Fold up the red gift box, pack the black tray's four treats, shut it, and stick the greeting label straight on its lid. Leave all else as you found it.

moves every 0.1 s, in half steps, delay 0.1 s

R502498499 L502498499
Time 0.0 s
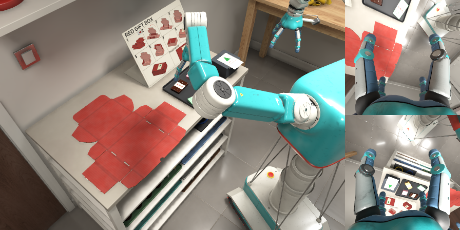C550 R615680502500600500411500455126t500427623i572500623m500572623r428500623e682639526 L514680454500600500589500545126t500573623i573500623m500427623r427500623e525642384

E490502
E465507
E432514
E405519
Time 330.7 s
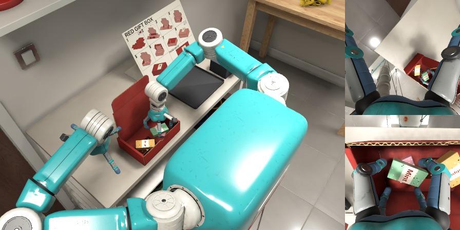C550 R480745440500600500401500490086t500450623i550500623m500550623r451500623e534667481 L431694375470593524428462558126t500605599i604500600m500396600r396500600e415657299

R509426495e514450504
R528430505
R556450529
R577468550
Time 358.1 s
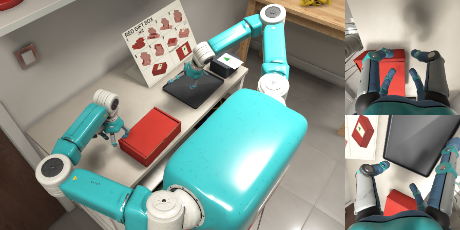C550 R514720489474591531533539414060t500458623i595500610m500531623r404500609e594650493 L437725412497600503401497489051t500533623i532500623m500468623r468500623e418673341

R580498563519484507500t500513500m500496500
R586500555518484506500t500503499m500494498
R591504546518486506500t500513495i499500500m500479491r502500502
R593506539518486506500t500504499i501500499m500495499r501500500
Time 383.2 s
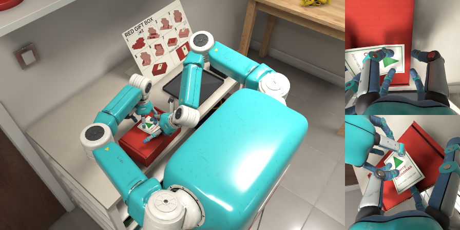C550 R480730427448576539561565455031t500482623i595500609m500526624r405500610e524665473 L462734440496600503401496488051t500533623i532500623m500468623r467500623e439677371

R505496496497500497500m500498499
R506498495495500494500
R511498491494500492500m500499499
R512496492495500494500m500498500
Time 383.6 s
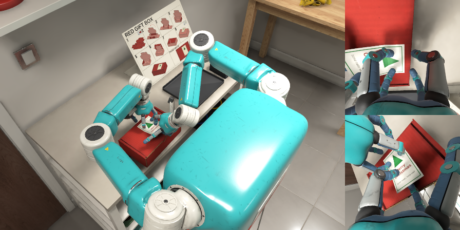C550 R481730426450578537563562453028t500482623i596500608m500523623r405500610e525665473 L462734440496600503401496488051t500533623i532500623m500468623r467500623e439677371

R512498492495500494500m500496500 Lm500496501
R509498492495500491500 Li503500501
Rm500497500
R502498499
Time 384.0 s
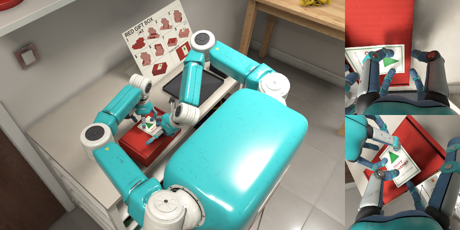C550 R483730424453582534565558451026t500482623i596500608m500521623r405500610e525665473 L462734440496600503401496488052t500533623i532500623m500468623r467500623e439677371

hold
hold
R522492508491500489500 Li503500501
R543486516483500477500
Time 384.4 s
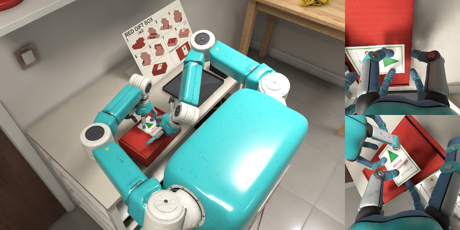C550 R484730424455583533566556451024t500482623i596500608m500519623r405500610e525664473 L462734440496600503401496488052t500533623i532500623m500468623r467500623e439677371

R551484523481500474500 Lm500496501
R550484525481500474500
R544486546482500476500
R537488568484500482500
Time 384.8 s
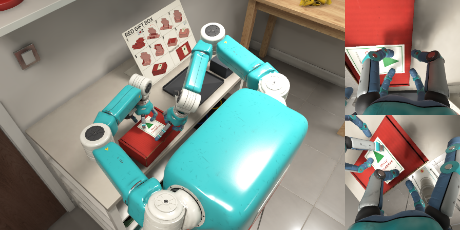C550 R494727428470593522575537445024t500482623i596500608m500519623r405500610e536661482 L462734440496600503401496488052t500533623i532500623m500468623r467500623e439677371

R532488581487500485500 Li504500501m500495501
R530488585490500485500
R526490586491500486500
R526490586491500486500 Lm500495502
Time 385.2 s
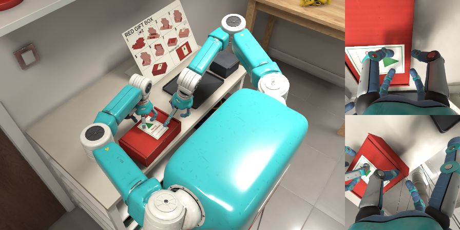C550 R501725442482597513578522442024t500482623i596500608m500519623r405500610e557658492 L462734440496600503401496488052t500533623i532500623m500467623r467500623e439677371

R526490586491500486500 L500494497
R523490580491500489500 L503480495
R516492550495500494500 L517480486500500500500i501500501m500497501
L528490474499500498500i498500500m500502499
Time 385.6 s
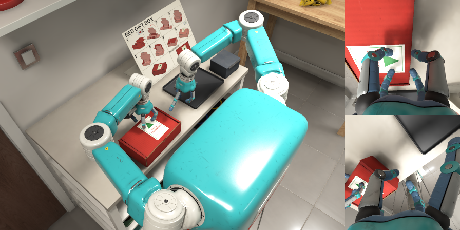C550 R507724463493600505580509441024t500482623i596500608m500519623r405500610e574657495 L463733440496600503401496488056t500533623i535500624m500464624r467500623e439676371

R502496499 L525502474497500497500m500504499
L517512483
L509518492i498500499
L505514496
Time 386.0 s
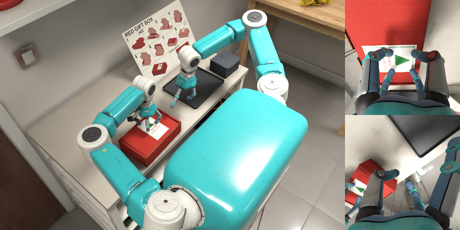C550 R508723465493600504580508441024t500482623i596500608m500519623r405500610e575657495 L467733436497600502401497488053t500533623i534500624m500466624r467500623e438677369

L506496495
L512482490
L523484481
L529496475
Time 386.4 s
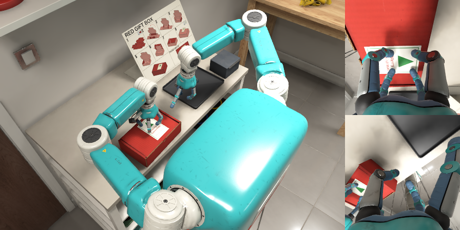C550 R508723465493600504580508441024t500482623i596500608m500519623r405500610e575657495 L469733434497600502401498488052t500533623i533500623m500467623r467500623e437677369

L521514482
L508520494
L503500497
L505482496
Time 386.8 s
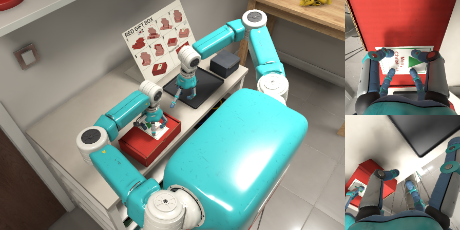C550 R508723465493600504580508441024t500482623i596500608m500519623r405500610e575657495 L473734431497600502401497488052t500533623i533500623m500467623r467500623e437678369

L512486492
L515500487
L512514490
L505514496
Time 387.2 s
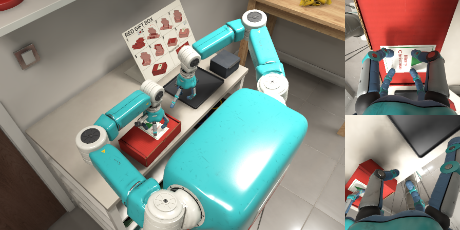C550 R508723465493600504580508441024t500482623i596500608m500519623r405500610e575657495 L475733430497600502401497488052t500533623i533500623m500467623r467500623e437677368

L503496497
L503482495
L511484491
L517500486
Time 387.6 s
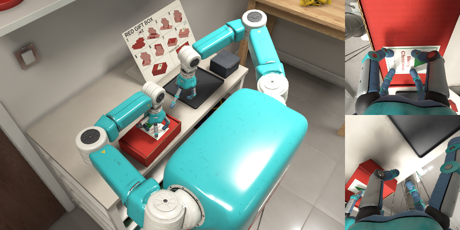C550 R508723465493600504580508441024t500482623i596500608m500519623r405500610e575657495 L476733429497600502401498488052t500533623i533500623m500467623r467500623e436677368

L512514490
L506514498
L502488499
L495466494
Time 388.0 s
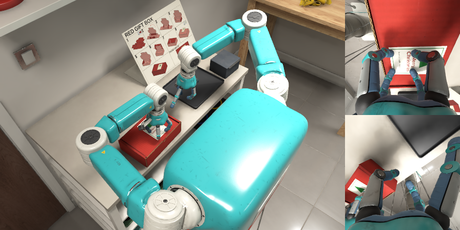C550 R508723465493600504580508441024t500482623i596500608m500519623r405500610e575657495 L478735427497600502401498488052t500533623i533500623m500468623r467500623e437678368

L475456477
L454462455
L441470443
L437476441
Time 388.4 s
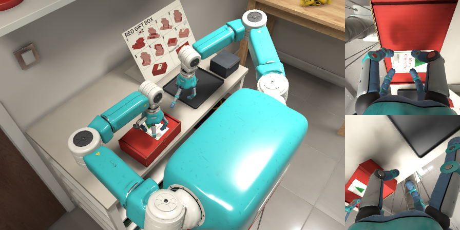C550 R508723465493600504580508441024t500482623i596500608m500519623r405500610e575657495 L473727422497600502401497488052t500533623i533500623m500467623r467500623e431674363

L437478441
L438478440
L438476440
L442478444
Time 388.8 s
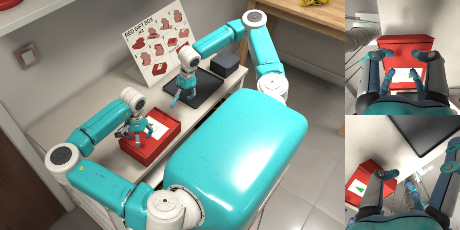C550 R508723465493600504580508441024t500482623i596500608m500519623r405500610e575657495 L460723411497600502401497488052t500533623i533500623m500467623r467500623e421671347

L465486464
hold
L500498500
hold
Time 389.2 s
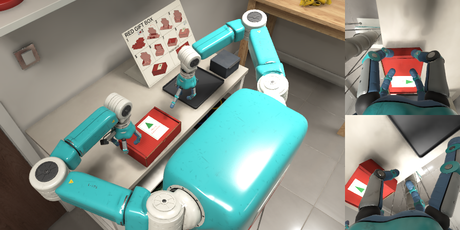C550 R508723465493600504580508441024t500482623i596500608m500519623r405500610e575657495 L450720401497600502401497488052t500533623i533500623m500467623r467500623e417670337

hold
hold
hold
hold
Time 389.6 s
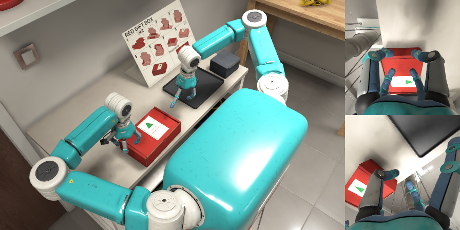C550 R508723465493600504580508441024t500482623i596500608m500519623r405500610e575657495 L450720401497600502401497488052t500533623i533500623m500467623r467500623e417670337

hold
hold
hold
hold
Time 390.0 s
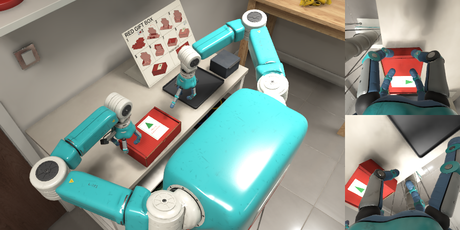C550 R508723465493600504580508441024t500482623i596500608m500519623r405500610e575657495 L450720402497600502401497488052t500533623i533500623m500467623r467500623e417670337

hold
hold
hold
hold
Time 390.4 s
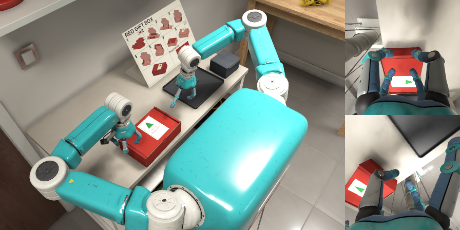C550 R508723465493600504580508441024t500482623i596500608m500519623r405500610e575657495 L450720402497600502401497488052t500533623i533500623m500467623r467500623e417670337

done
